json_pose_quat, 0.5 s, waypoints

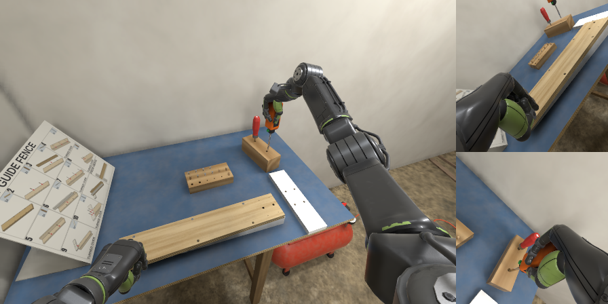R 652 -501 1038, 2 2 -100, 100 6 2, 16, tips 6 29 122, 20 41 116, 5 79 128, -12 80 121, -31 63 109. L 380 35 938, 20 -16 -97, -79 55 -26, 0, tips 21 -44 80, 17 -48 124, 6 -44 75, -10 -40 66, -22 -38 59. Base. Camera 100 -41 1447, 69 -35 -63, -45 -89 0
{"right": {"position": [0.652, -0.501, 1.038], "rotation": [0.000, -0.684, -0.730, -0.012], "gripper": 0.016, "thumb": [0.006, 0.029, 0.122], "index": [0.020, 0.041, 0.116], "middle": [0.005, 0.079, 0.128], "ring": [-0.012, 0.080, 0.121], "little": [-0.031, 0.063, 0.109]}, "left": {"position": [0.380, 0.035, 0.938], "rotation": [0.053, -0.456, 0.880, -0.121], "gripper": 0.000, "thumb": [0.021, -0.044, 0.080], "index": [0.017, -0.048, 0.124], "middle": [0.006, -0.044, 0.075], "ring": [-0.010, -0.040, 0.066], "little": [-0.022, -0.038, 0.059]}, "base": [0.000, 0.000, 0.000]}

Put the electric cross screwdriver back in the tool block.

{"right": {"position": [0.658, -0.498, 1.031], "rotation": [-0.016, -0.684, -0.730, -0.004], "gripper": 0.001, "thumb": [0.020, 0.079, 0.091], "index": [0.020, 0.037, 0.113], "middle": [0.005, 0.046, 0.116], "ring": [-0.012, 0.071, 0.120], "little": [-0.025, 0.060, 0.108]}, "left": {"thumb": [0.021, -0.044, 0.081], "middle": [0.006, -0.043, 0.075], "ring": [-0.010, -0.040, 0.067], "little": [-0.022, -0.038, 0.060]}}
